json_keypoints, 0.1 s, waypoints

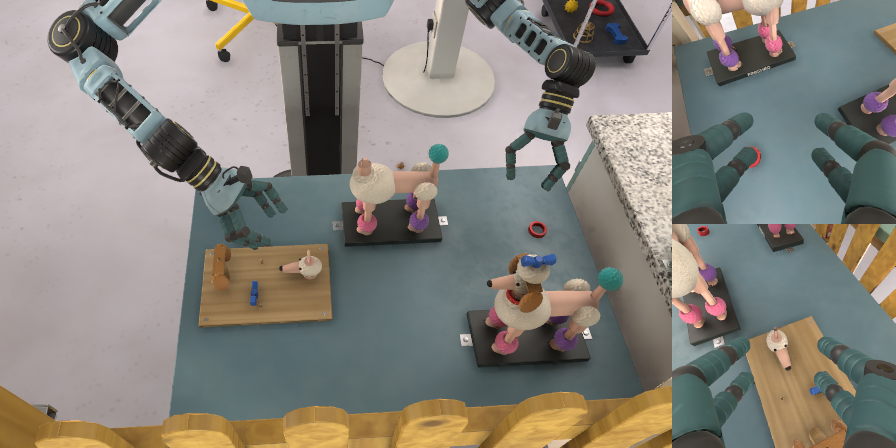R 505 -111 166, 26 65 -71, 93 -37 0, 59, tips 19 -37 131, 19 37 131, -19 37 131, -19 -38 131. L 406 402 157, 63 -29 -72, -41 -91 1, 54, tips 19 35 131, 19 -35 131, -19 -35 131, -19 35 131. Base. Camera 1073 -6 981, -57 2 -82, 4 100 0
{"right": {"points": [473.4, -189.8, 251.1, 468.2, -96.9, 165.6, 541.4, -125.8, 166.0], "thumb": [18.6, -37.4, 130.7], "index": [18.6, 37.4, 130.8], "middle": [-18.6, 37.2, 130.5], "ring": [-18.6, -37.6, 130.5]}, "left": {"points": [329.8, 437.3, 243.3, 390.4, 368.7, 157.4, 420.7, 435.9, 156.8], "thumb": [18.6, 34.8, 131.4], "index": [18.6, -35.0, 131.0], "middle": [-18.6, -34.9, 131.1], "ring": [-18.6, 35.1, 130.8]}, "base": [0.0, 0.0, 0.000]}

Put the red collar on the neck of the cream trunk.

{"right": {"points": [511.9, -135.9, 219.8, 477.3, -50.1, 133.9, 555.8, -54.5, 133.8], "thumb": [18.6, -37.6, 130.7], "index": [18.6, 37.7, 130.8], "middle": [-18.6, 37.6, 130.6], "ring": [-18.6, -38.0, 130.5]}, "left": {"points": [353.2, 471.3, 171.3, 428.1, 420.2, 84.7, 441.4, 492.3, 84.7], "thumb": [18.6, 34.1, 131.2], "index": [18.6, -35.3, 131.0], "middle": [-18.6, -34.7, 131.2], "ring": [-18.6, 34.8, 131.1]}, "base": [-0.1, -0.1, 0.000]}
